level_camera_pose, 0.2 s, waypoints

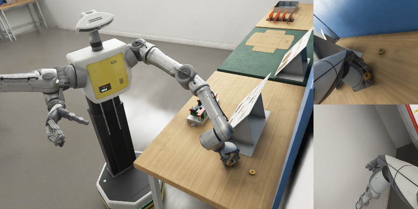R -353 509 618, 84 31 -44, -41 -17 -90, 104, tips 9 -10 133, 25 112 135, 7 113 135, -11 113 131. L 255 919 753, 0 100 0, -90 0 -44, 21, tips 16 -33 133, 26 -70 135, 7 -70 135, -11 -43 71. Base. Camera 935, -6 57 82, 99 11 0
R412627405584531456459483410104t500500500i500500500m500500500r500500500 L564730438500600500410500456021t500500500i500500500m500500500r500500500 B500500500

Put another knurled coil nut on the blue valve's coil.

L562721439500600500410500457001t504467486i497519493m499518492r500499493
